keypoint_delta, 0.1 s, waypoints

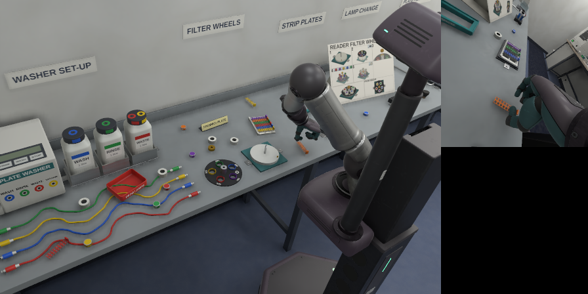R 417 957 1207, 0 100 0, 94 0 35, 13, tips 17 27 107, 18 67 108, 6 43 74, -10 40 66, -21 39 59. Base. Camera 1007, 4 64 76, 100 -6 0

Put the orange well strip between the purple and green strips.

R500504500496500498504500501t500499500i500500500m500500500r500500499l500501500 B500500500
